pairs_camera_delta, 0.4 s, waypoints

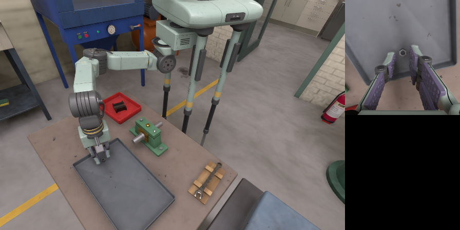R -260 146 663, -8 72 69, -88 27 -39, 25. Base. Camera 620, 8 -72 -69

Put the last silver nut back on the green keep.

position x=-2 y=+9 z=+9 rotation rx=-0.6 ry=-0.1 rz=+0.1 | base forward=+0 left=+0 turn_left=+0.0
